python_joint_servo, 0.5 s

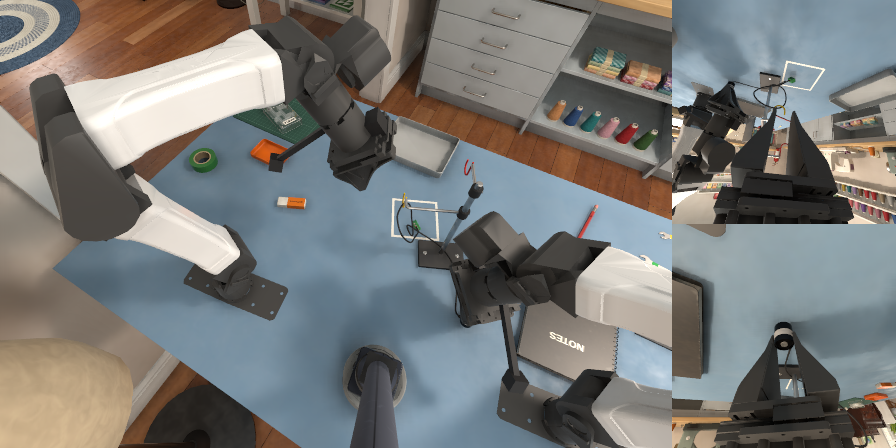R joints 60 -17 141 43 96 25, 159 -128 25, 21 15 -96, -57 82 0, 23. L joints 32 -18 111 61 68 -37, 260 127 173, 15 -54 -83, 96 26 0, 20. Camera -97 26 631, 49 20 -85, 38 -93 0
right.servo_j([1.053, -0.304, 2.454, 0.750, 1.682, 0.429])
right.gripper.move(0.023)
left.servo_j([0.565, -0.319, 1.932, 1.065, 1.189, -0.649])
left.gripper.move(0.020)

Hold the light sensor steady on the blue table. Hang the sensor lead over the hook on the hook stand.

right.gripper.move(0.022)
left.servo_j([0.490, -0.351, 1.885, 1.178, 1.156, -0.724])
